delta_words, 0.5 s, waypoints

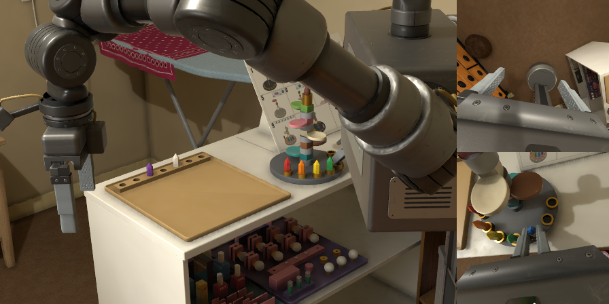R 279 857 1887, -46 76 46, 70 0 71, 14. L -219 467 906, 0 100 0, 2 0 100, 110. Camera 1688, -1 40 92, 100 3 0

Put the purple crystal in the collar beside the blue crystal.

R down 3 tipaway 0 open 13 L away 1 tipaway 0
